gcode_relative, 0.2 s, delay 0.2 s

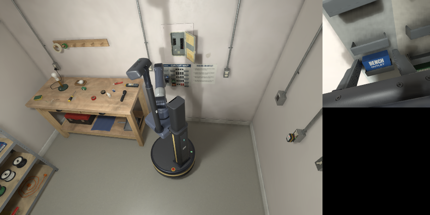R 525 -470 918, 59 -77 -26, -80 -61 0, 66. Base. Camera -884 628 2306, 56 -37 -74, -66 -74 -13

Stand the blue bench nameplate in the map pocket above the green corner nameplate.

G91 G1 X0.0 Y0.0 Z0.0 A0.0 B0.0 C0.0 S40.6
